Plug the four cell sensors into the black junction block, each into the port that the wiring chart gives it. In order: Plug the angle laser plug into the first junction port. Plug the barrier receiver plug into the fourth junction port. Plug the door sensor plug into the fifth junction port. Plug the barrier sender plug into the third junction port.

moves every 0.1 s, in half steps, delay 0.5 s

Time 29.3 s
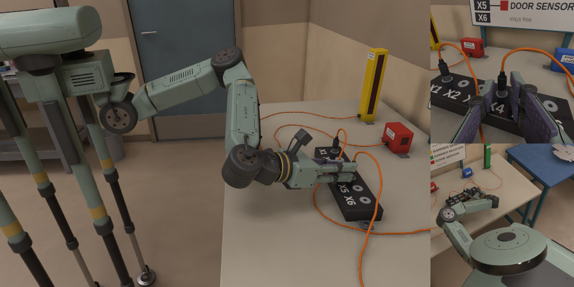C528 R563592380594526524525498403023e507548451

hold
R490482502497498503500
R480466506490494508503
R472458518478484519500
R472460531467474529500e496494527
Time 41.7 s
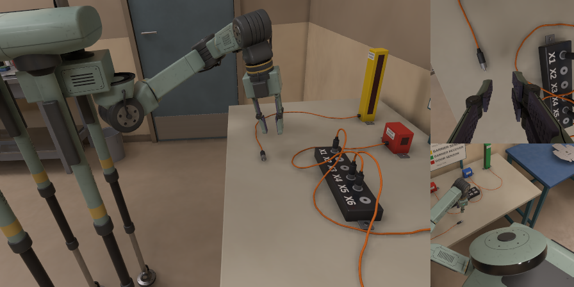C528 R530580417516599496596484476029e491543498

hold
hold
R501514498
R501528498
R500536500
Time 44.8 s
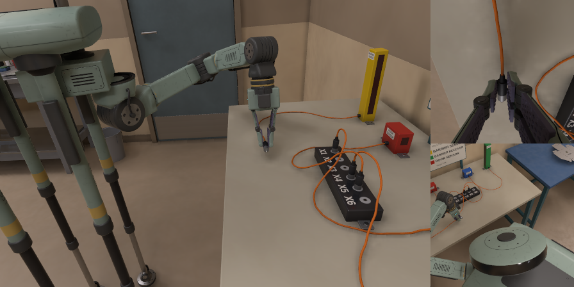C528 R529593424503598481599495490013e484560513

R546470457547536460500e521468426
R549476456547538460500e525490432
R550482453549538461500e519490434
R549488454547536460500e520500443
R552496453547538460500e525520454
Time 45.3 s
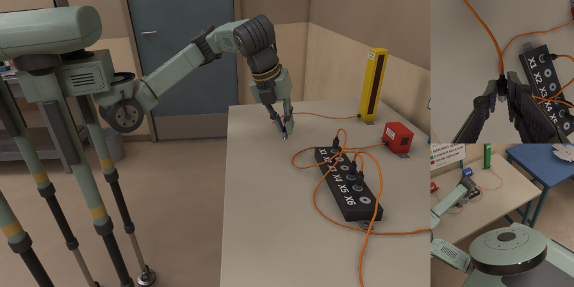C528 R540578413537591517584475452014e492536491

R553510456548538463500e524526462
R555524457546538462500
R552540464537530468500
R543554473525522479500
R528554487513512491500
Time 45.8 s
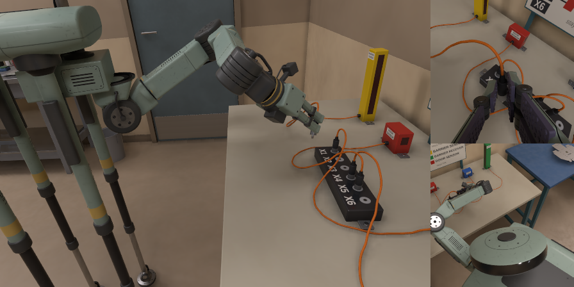C528 R554572401574559532552480417014e497531472

R517542497
R508524502
R502510501
hold
hold
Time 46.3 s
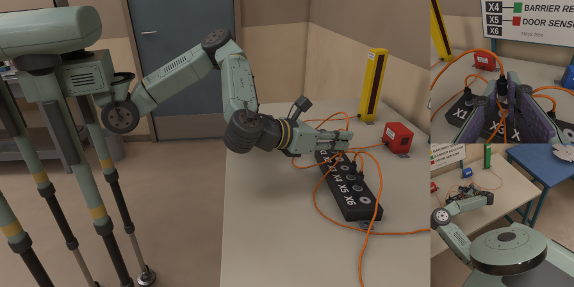C528 R567581391593526525526499403013e502536462

hold
R502502501
R502512501
R502522501
R502524501
R502520501
R500518500
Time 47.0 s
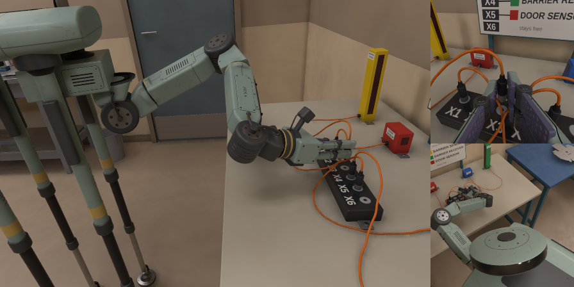C528 R568585391593526524525500403013e503539462

R500518500
R500518500
R500518500
R500516500
hold
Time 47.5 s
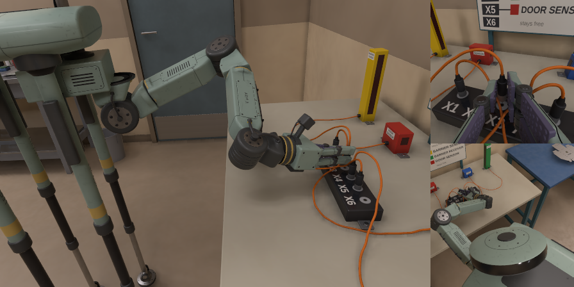C528 R569589391594526524525500403013e504542461

hold
R502518501
R502522501
R502526501
R502528501499500506500
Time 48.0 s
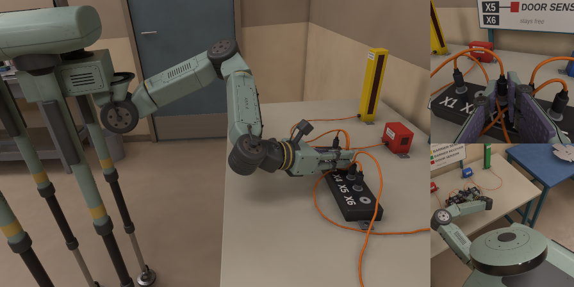C528 R568592391594525524525500403013e505544460

R502522501
hold
R502516501
R502510501
R502502501
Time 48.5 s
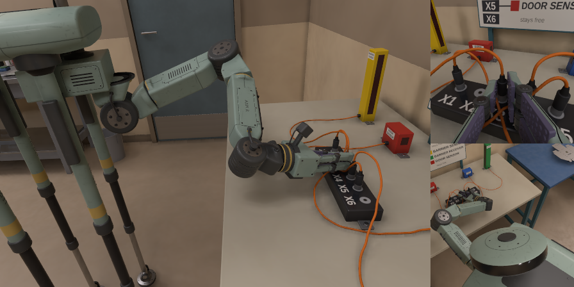C528 R568593391594524524525499403013e506544460

R500496500
hold
R500496500
hold
hold
R500498500501500498510
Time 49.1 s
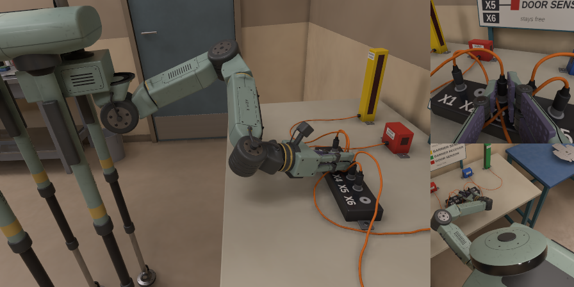C528 R568593391594526524525500403013e505544461

R498498499501500498509
R490496498
R478496494
R467490491e495486491
R458484490500500500512
R450472488
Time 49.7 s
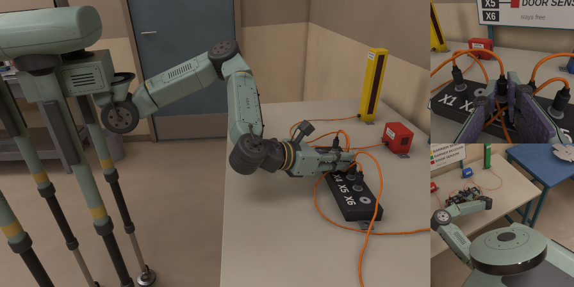C528 R568593391593527524525500403014e505544461

R446460484500500500526
R444446483
R447436487500498500523
R457434489
R465434490
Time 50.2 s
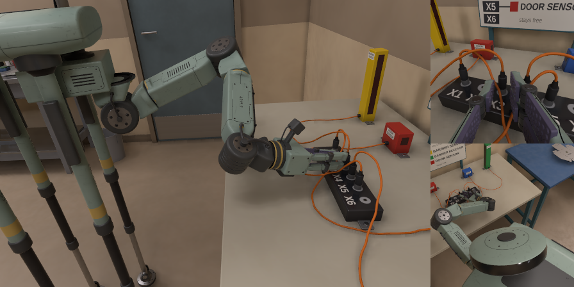C528 R562590390593526524525500403024e504541460

R478450494
R488466497
R496486498500500500500
R500494500
hold
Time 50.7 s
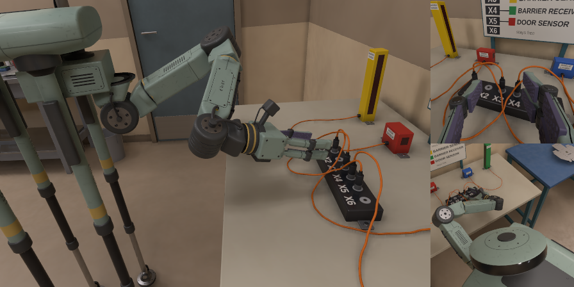C528 R547576386593526524525500403060e501534457

hold
hold
hold
hold
hold
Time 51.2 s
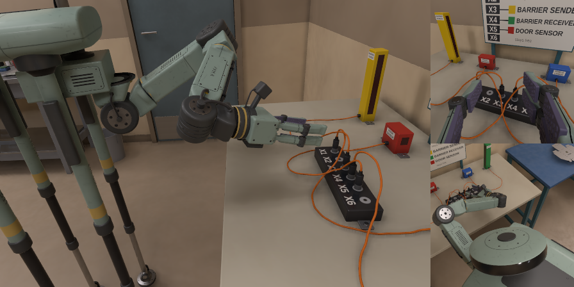C528 R544568385593527524525500403060e499530458

hold
hold
hold
hold
hold
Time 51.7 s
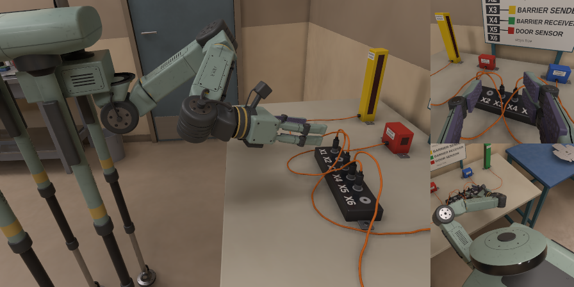C528 R544568385593527524525500403060e499530458

hold
hold
hold
hold
hold
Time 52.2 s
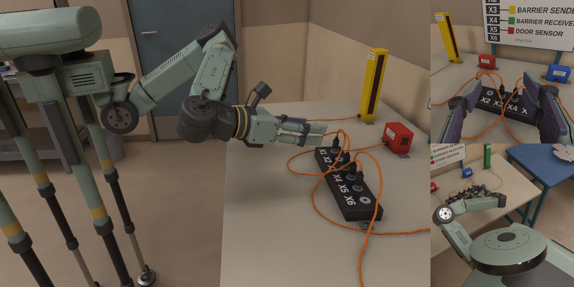C528 R544568385593527524525500403060e499530458

done
